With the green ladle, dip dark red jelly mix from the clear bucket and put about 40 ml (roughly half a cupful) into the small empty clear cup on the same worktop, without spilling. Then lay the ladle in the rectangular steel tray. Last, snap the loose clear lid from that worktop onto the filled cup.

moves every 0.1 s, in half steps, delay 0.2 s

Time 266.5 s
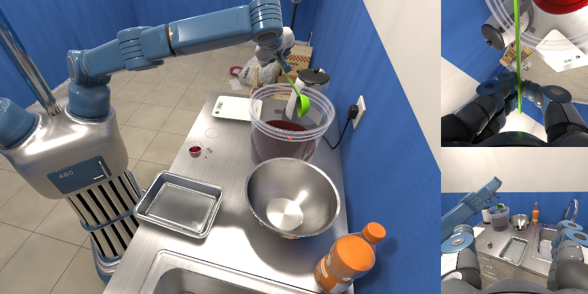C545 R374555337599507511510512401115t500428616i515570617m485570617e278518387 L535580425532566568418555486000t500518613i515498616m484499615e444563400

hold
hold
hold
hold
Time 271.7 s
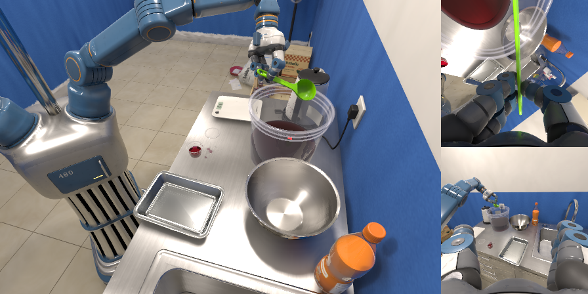C545 R374555337599507511510512401115t500428616i515570617m485570617e278518387 L526583401500573432566449445000t500518613i515498616m484499615e451554427

L536484480477474512500
L536484480477474512500
L535484482477474512500
L533486485480478512500
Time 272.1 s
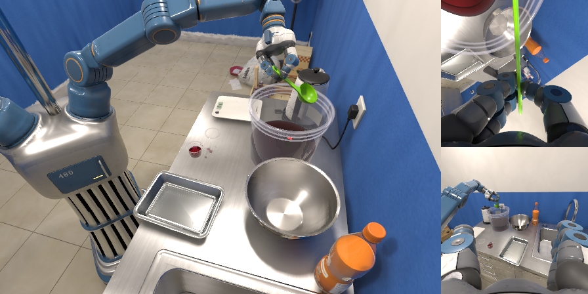C545 R374555337599507511510512401115t500428616i515570617m485570617e278518387 L532580398507563423579449465000t500518613i515498616m484499615e453557430

L524490489485484509500
L516494493492490504500
L507496495496494502500
hold
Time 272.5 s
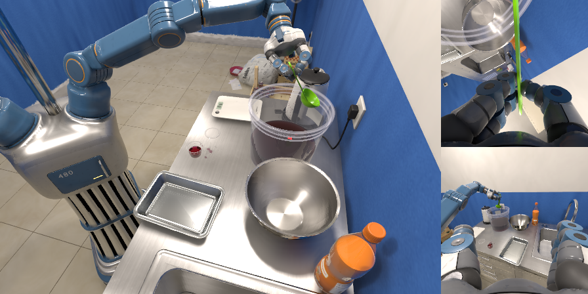C545 R374555337599507511510512401115t500428616i515570617m485570617e278518387 L540577394515552416587453487000t500518613i515498616m484499615e455561432

hold
hold
L500516503
L497536503503502500500
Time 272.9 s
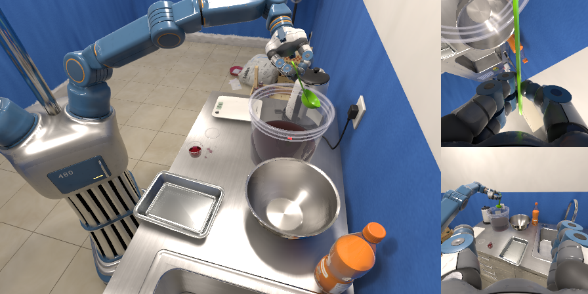C545 R374555337599507511510512401115t500428616i515570617m485570617e278518387 L540577394516551415588454489000t500518613i515498616m484499615e455561432

L496558502502504501500e504514483
L499576502502504501500e508524481
L500588503e508522481
L499592502e508522481
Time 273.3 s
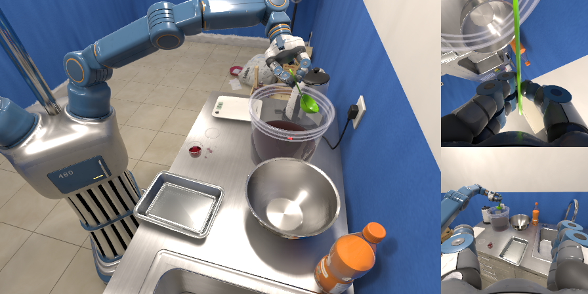C545 R374555337599507511510513401115t500428616i515570617m485570617e278518387 L540586394514552416588454487000t500518613i515498616m484499615e456563429

L497592500e509528482
L500586500
L502572501
L499556502
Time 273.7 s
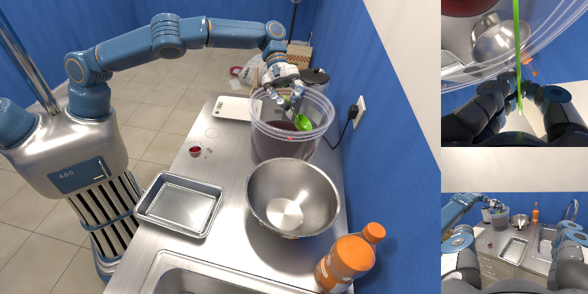C545 R374555337599507511510513401115t500428616i515570617m485570617e278518387 L540606394514552416588454486000t500518613i515498616m484499615e457569425

L499540502
L499528502
L500514500
L500504500
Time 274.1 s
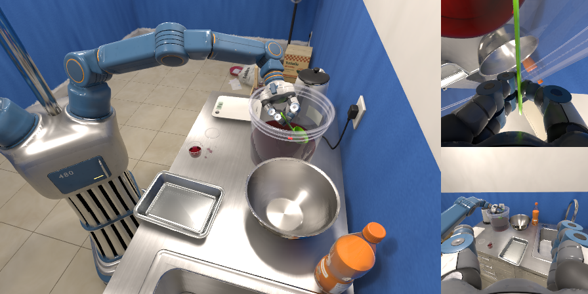C545 R374555337599507511510512401115t500428616i515570617m485570617e278518387 L540617394514552416588454486000t500518613i515498616m484499615e458572425

hold
hold
hold
hold
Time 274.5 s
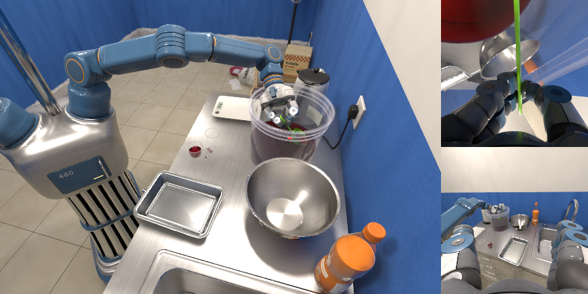C545 R374555337599507511510512401115t500428616i515570617m485570617e278518387 L540619394514552416588454486000t500518613i515498616m484499615e459573425

L500490500
L500480500
L499474502
L499474502
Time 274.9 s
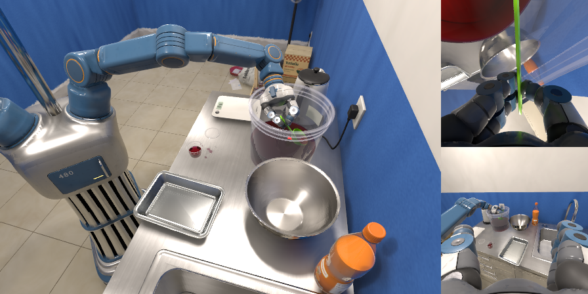C545 R374555337599507511510512401115t500428616i515570617m485570617e278518387 L540618394514552416588454486000t500518613i515498616m484499615e458572425

L500470500
L500462500
L500456500
L500454500
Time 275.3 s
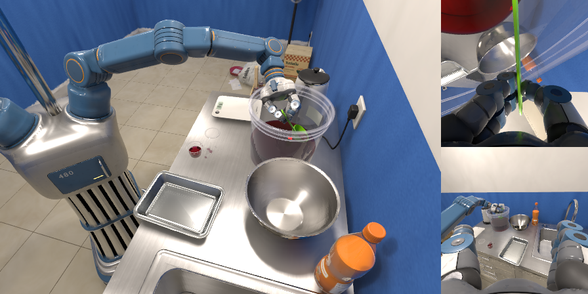C545 R374555337599507511510512401115t500428616i515570617m485570617e278518387 L540613394514552416588454486000t500518613i515498617m484499615e458570425

L500454500e497490500
L499454502
L498454499500502500500
L499452502
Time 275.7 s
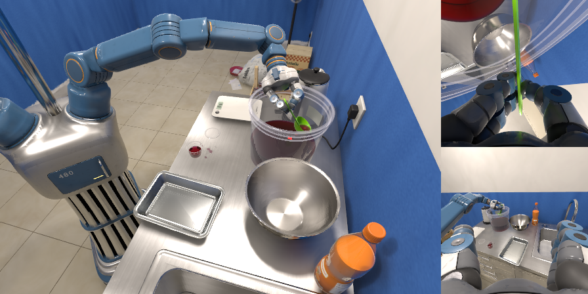C545 R374555337599507511510512401115t500428616i515570617m485570617e278518387 L540603394514552416588454486000t500518613i515498617m484499615e457567426

L492446504498500493500
L485440503497500485500
L476438504496500476500
L472440506495500471500
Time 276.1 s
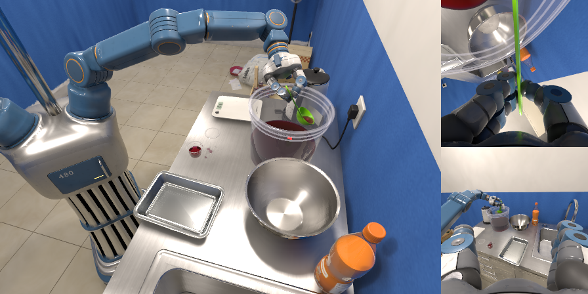C545 R374555337599507511510512401115t500428616i515570617m485570617e278518387 L539593395514551415587453486000t500518613i515498617m484499615e455562427

L472450506495500471500e456438485
L478460505496500476500
L486472502497500485500
L492482501499500489500
